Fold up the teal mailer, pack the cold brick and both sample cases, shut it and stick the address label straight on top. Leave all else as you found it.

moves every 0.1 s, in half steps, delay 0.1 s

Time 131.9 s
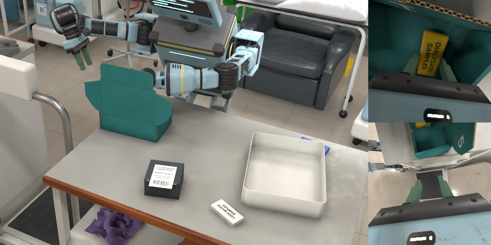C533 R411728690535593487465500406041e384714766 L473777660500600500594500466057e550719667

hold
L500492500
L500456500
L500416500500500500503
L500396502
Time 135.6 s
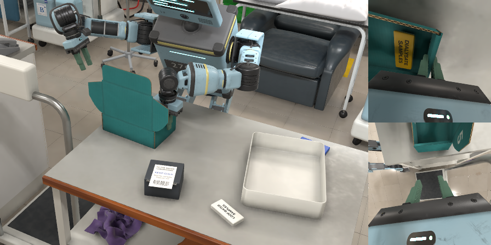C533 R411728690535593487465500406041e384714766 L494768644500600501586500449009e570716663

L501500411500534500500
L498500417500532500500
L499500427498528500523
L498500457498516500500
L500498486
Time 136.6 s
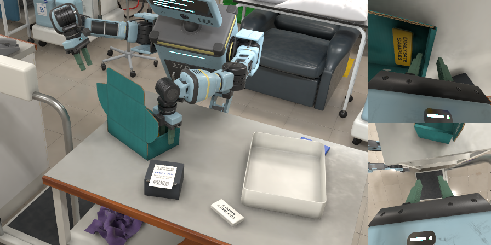C533 R411728690535593487465500406041e384714766 L494763621500600500568500426043e558717665

L500430500
L500456500
hold
hold
hold
R518514529 L526498518
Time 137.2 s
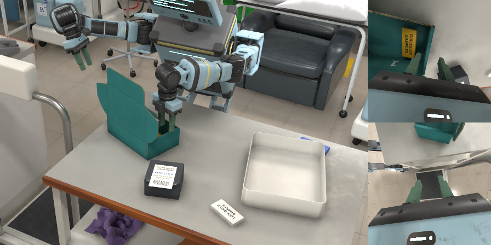C533 R411728690535593487465500406041e384714766 L494752622500600500567500426044e555711668

R538528556 L553494536
R552534574 L572490549
R557540589 L580490558e615490489
R561546596 L588490564e619486500
R563546594 L595488567
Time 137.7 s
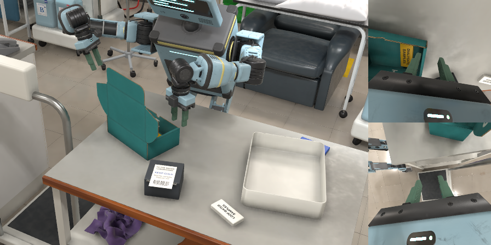C533 R419734702534593486465499406041e381719780 L505750630500600499567500426044e577709664

R551536576502498498500 L597488569
R526518540 L597488569
L597490569
L597490567
L595488567e595502540
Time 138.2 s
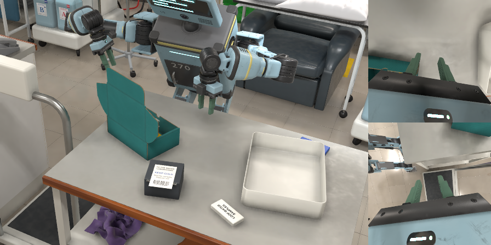C533 R431743720535593487466500406041e380722793 L534747650500600499567499426044e608709668

L595488569e594502548
L595488569
L590490564
L571492551
L536496528
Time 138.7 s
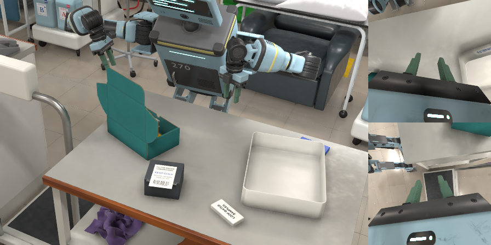C533 R431743720535593487466500406041e380722792 L559744667500600499567499426044e632711681

L509498507
L500500500502500498500
hold
B501501502
B504504507
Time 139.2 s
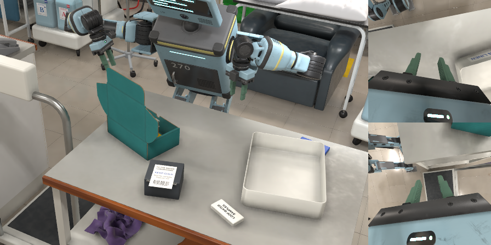C533 R431743720535593487466500406041e380722792 L564743671500600500567500426044e636713684

B509509517
B514516527
B519522537
B523526545
B526530552
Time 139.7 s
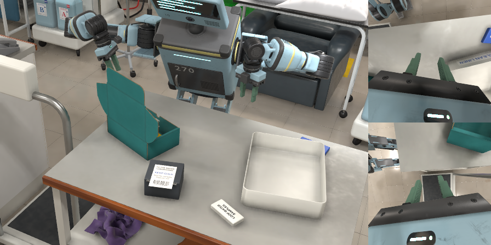C533 R440743705536593490473500404041e384722773 L577743666501600500573499432044e648713685

B529533556
R502500500 B531536560
B531537563
B531537564
B531537563
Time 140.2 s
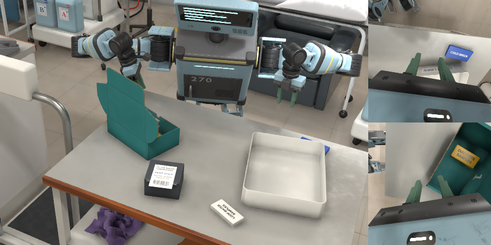C533 R473743667538593498495500400041e403722721 L615743658500600500586500449044e680713692

B530535560
B528532555
B525528549
B521524542
B517519533
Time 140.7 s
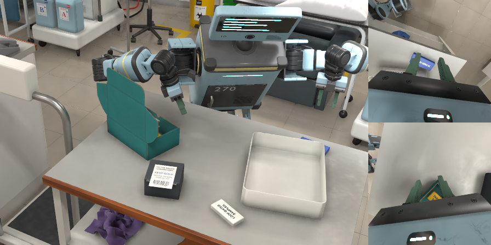C533 R514743637537593507517500401041e434722674 L654743660500600500595500469044e710713707

B512514524
B507508515
hold
hold
hold
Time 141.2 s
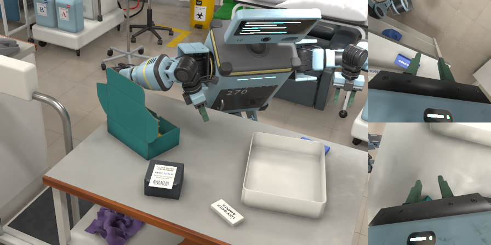C533 R530743628536593509525500403041e447722659 L668743662500600500597500477044e720713714

hold
hold
R504506456501516504506 L479508479496478497512
R509512410503532509515 L456518457493454493527
R513516385505540509500 L442524443491440491500
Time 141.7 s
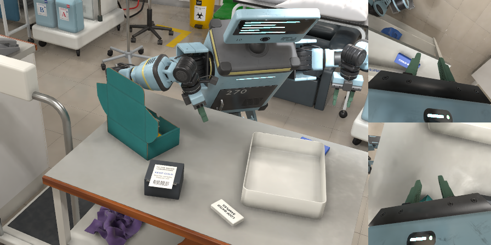C533 R530743625536593508520501402047e448722658 L666744661501600499599499484048e719712712

R514518377504544511509e549490441 L436526438489432490523e461472419
R515518375502546510500e553488441 L434530438487428492500e454472418
R515516373501546508508e559490444 L438532438485428494507e449478422
R515518371501546506500e563492445 L442540441481430495500
R515518371499548506508 L447550448481432495500
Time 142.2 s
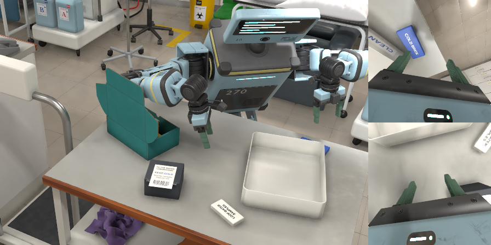C533 R534748593528596499479505402073e462720642 L649751645512599493589492546092e707705690

R515520373497548508500 L458554457482438497500
R515524375497548506500 L468552469484448498500
R514536377497548504500 L482532483488470498500
R513548383495548503500 L495510493494490501500
R512552393496544501500
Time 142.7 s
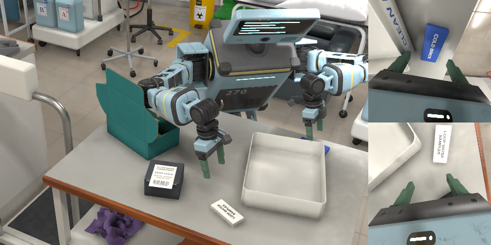C533 R538755559520597488439503421081e483719628 L638764635521597487555499583091e697707676

R509548412496536501503
R506530448496522501500
R503510482
hold
hold
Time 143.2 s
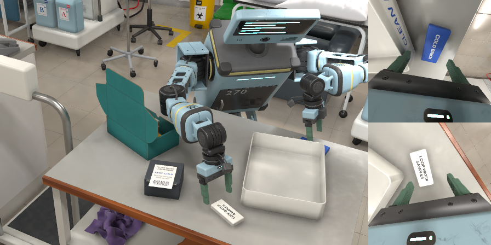C533 R540764541515597481421500439084e500722622 L638764635520597486555501584091e697707676

hold
hold
R519522507500498500494 L508526503502502500494
R534544513500496500490 L511550508502504500491e512520504
R527550508 L511554508
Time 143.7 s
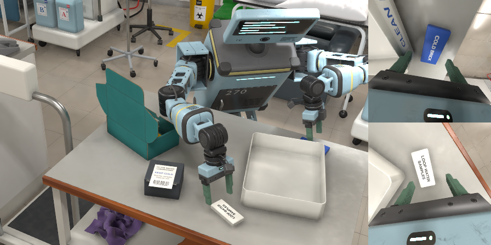C533 R541766542515597481421500439079e499723622 L639766635520597486555501583085e697708676

R508540503 L505538505
R500536502 L502534502
R500532500 L502528500
R502520498 L502518500
R500506500500500500497 L500504500500500500497
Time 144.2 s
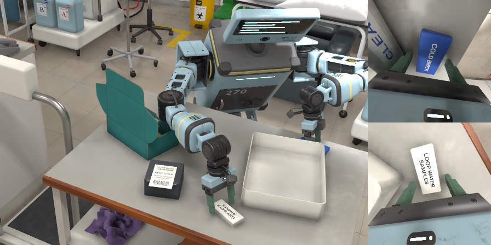C533 R545778543515597481422500438074e498728622 L640778636520597487556500583082e699714676

hold
R500500500500500500474 L500498500500500500474
hold
hold
hold
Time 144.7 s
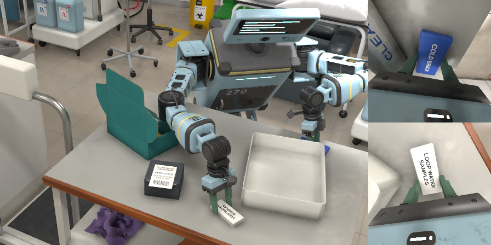C533 R545778543515597481422500438049e499728622 L640778636520597487556500583057e699714676

hold
R500500500500500500495 L500500500500500500495
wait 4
R498498502 L498500502
hold
hold
hold
R500458500 L500456500
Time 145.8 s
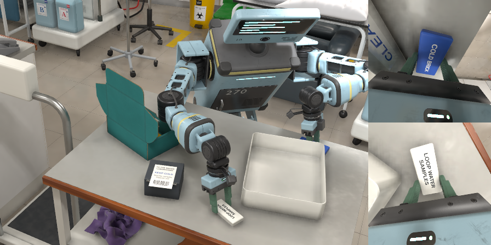C533 R544778543515597481422500438049e498728622 L640778636520597487556500583057e699714676

R500416500 L500410498500502500500
R501386504 L495382493500504500500e490438513
R500388514500502500500 L486384486500506500500e479438505
R498422540502510500500e468458511 L467422465500516500500
R498464566502516500500e436476523 L447466446502526500500
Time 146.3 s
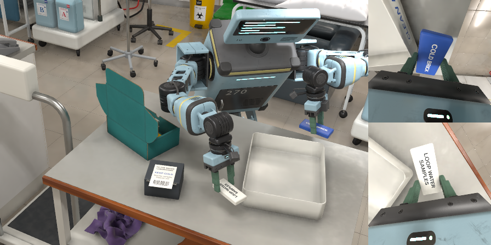C533 R545754546515597480421500439049e500718622 L638753634519597485560500580057e697703678

R498486581502518500500e425492527 L437488434502532500500
R500490595502522500500 L430492425500538500500
R500492609502526500500 L422492416498542502500
R500492619502528498500 L415492408498544502500
R500494621502528498500 L411494404498546500500
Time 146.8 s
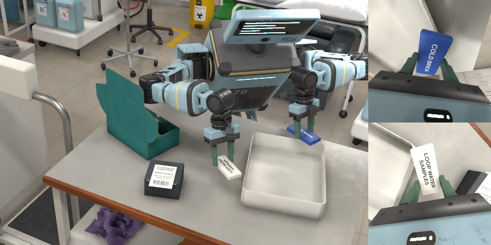C533 R544749571510597478410499457049e481715629 L619750613512597482583500555057e680702665

R499496617502528500500 L413494406498546500500
R500496607502526500500 L422494416496542499500
R500498571502516500500e480492515 L449496446496528499500
R500500528e493490507 L481498479
Re498498502 L499500496498502500500
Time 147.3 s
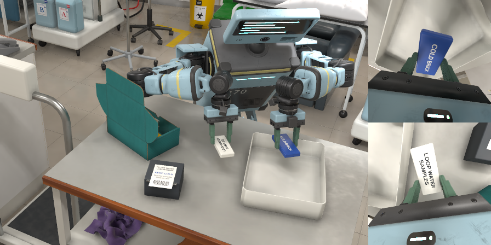C533 R544748595505597476403499476049e470714636 L600748594506597477597500524057e657705655

hold
hold
B500500496
L502498500 B499500489
B499500479
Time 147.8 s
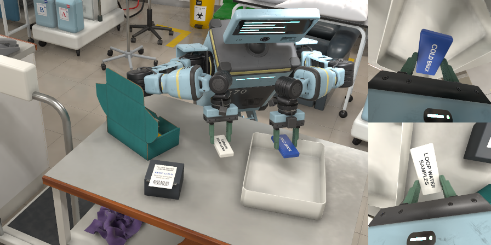C533 R543748596505597477403500477049e470713637 L599748594506597477597500523057e656705655

B499499470
B499499461
B499500453
B498500446
B498500440
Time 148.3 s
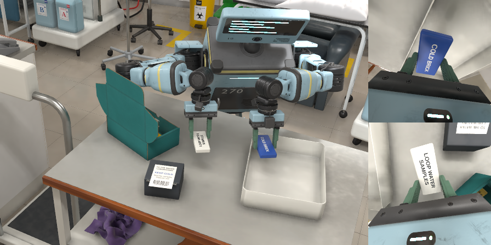C533 R523748602502597476400500491049e458713651 L578748592502597476600500509057e645705646

B498500434
B498500428
B498500425
B497500422
B497500420
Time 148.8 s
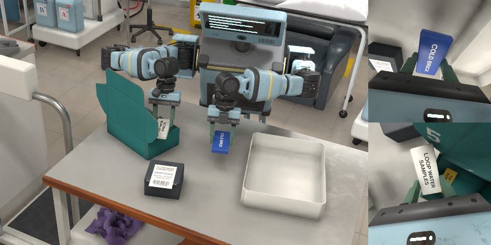C533 R488748622496597477402500518049e439713685 L538748597496597476598500482057e618705632

B498500419
B498500420
B498499423
B498499425
B498500429
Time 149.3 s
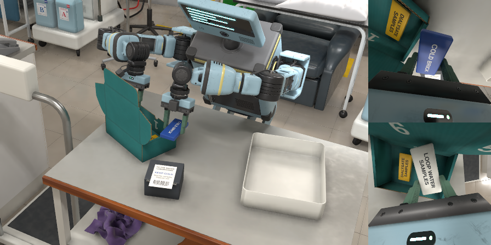C533 R457748654489597479411500546049e428713729 L497748616489597479589500453057e584705625

B497500434
B498500439
B498500446
B499500454
B499500462
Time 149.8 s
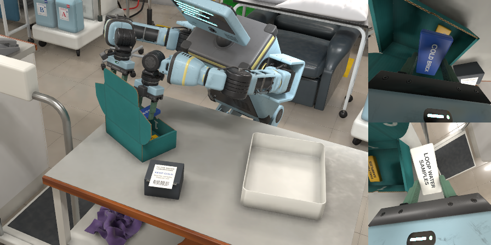C533 R440748685484597482425500566049e430713766 L470748638484597482575500434057e555705627

B499500470
B499500479
B500500489
hold
hold
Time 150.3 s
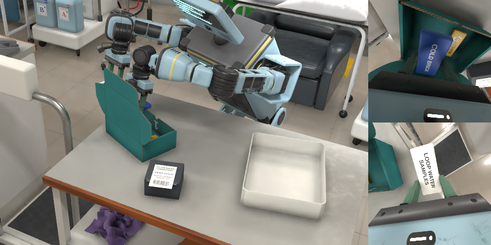C533 R436748697483597484431500572049e434713781 L462748648483597483569500428057e544705630

hold
hold
L495516507
L492532515500502500500
L494524511
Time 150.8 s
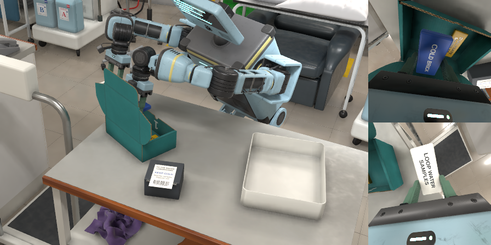C533 R436748697483597484430500572049e434713781 L462751648483597483569500428057e543705630

hold
L500500500
L500500500
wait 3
L500498498
hold
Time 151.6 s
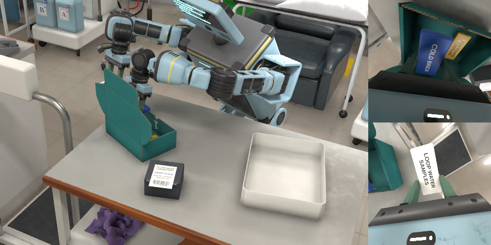C533 R436748697483597484430500572049e434713781 L461753649483597483569500427057e543707630

hold
hold
L503536494500506500500
L503572490500510500500
L501592490
L498588498
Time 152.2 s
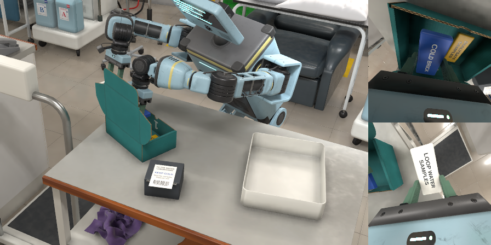C533 R436748697483597484431500572049e434713781 L461758648482597484567500425057e543711628

L500568502
L500544502500500500513
L502522498
hold
L500500500
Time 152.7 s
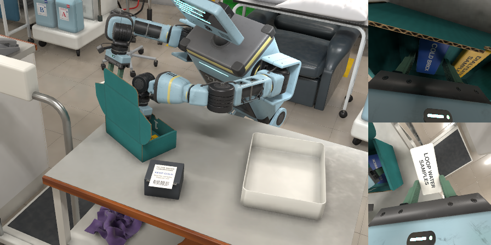C533 R436748697483597484431500572049e434713781 L461776648482597484566500425069e543719626

L500492500
L500454500
L500410500500500502504
L500388500
L500394500
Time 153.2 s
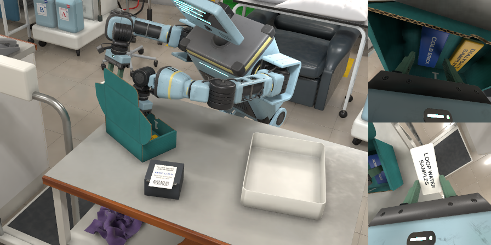C533 R436748697483597484430500572049e434713781 L461767648481597484566500424070e543714626

L500436502
L500480502
L500500500
hold
hold
hold
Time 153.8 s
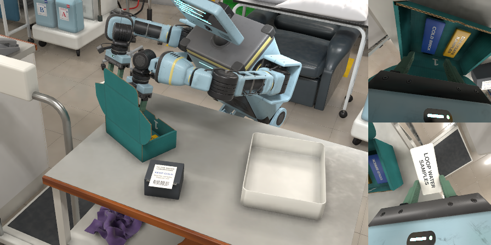C533 R436748697483597484430500572049e434713781 L461752648481597484566500424074e544707628

R525502467 L531486468512476504494
R550506435 L566472437525450508488
R567506415 L585466418533436509500e596496423
R570506411 L587466418535434507494e601496432
R570508411 L587460420536432505500
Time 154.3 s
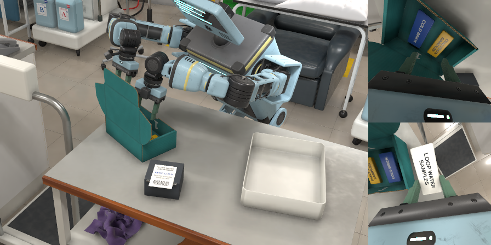C533 R447749682482597484430499572049e434712768 L475746634480598495588516455057e557707617

R570508411498502500500 L589462420534432501495
R572506410e533486402 L589462418535432497500
R572508410e541486403 L587462418537434495494
R570506409 L587462418537434493500
R568508411 L587464418536434491495
